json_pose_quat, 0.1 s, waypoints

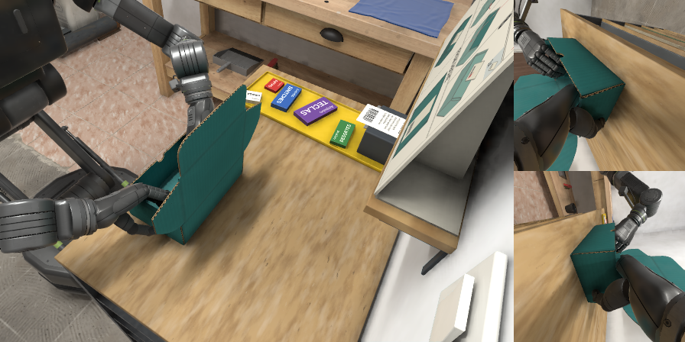R 595 -105 34, 64 28 -71, -21 96 19, 17, tips 15 35 122, 20 68 125, 4 66 124, -13 64 121, -28 66 110. L 593 105 28, 69 21 -70, -3 97 26, 5, tips 12 -38 122, 21 -59 124, 5 -57 124, -12 -57 120, -28 -58 108. Base. Camera 889 -317 611, -28 57 -77, 86 51 7
{"right": {"position": [0.595, -0.105, 0.034], "rotation": [0.358, -0.063, 0.923, 0.127], "gripper": 0.017, "thumb": [0.015, 0.035, 0.122], "index": [0.020, 0.068, 0.125], "middle": [0.004, 0.066, 0.124], "ring": [-0.013, 0.064, 0.121], "little": [-0.028, 0.066, 0.110]}, "left": {"position": [0.593, 0.105, 0.028], "rotation": [0.369, 0.037, 0.920, 0.127], "gripper": 0.005, "thumb": [0.012, -0.038, 0.122], "index": [0.021, -0.059, 0.124], "middle": [0.005, -0.057, 0.124], "ring": [-0.012, -0.057, 0.120], "little": [-0.028, -0.058, 0.108]}, "base": [0.000, 0.000, 0.000]}

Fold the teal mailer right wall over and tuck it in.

{"right": {"position": [0.599, -0.107, 0.010], "rotation": [0.366, -0.073, 0.919, 0.124], "gripper": 0.001, "thumb": [0.017, 0.053, 0.115], "index": [0.021, 0.054, 0.121], "middle": [0.004, 0.062, 0.123], "ring": [-0.013, 0.062, 0.121], "little": [-0.028, 0.066, 0.109]}, "left": {"position": [0.592, 0.107, 0.016], "rotation": [0.358, 0.040, 0.924, 0.130], "gripper": 0.000, "thumb": [0.019, -0.065, 0.110], "index": [0.020, -0.044, 0.119], "middle": [0.005, -0.051, 0.121], "little": [-0.028, -0.059, 0.108]}, "base": [0.000, 0.000, 0.001]}
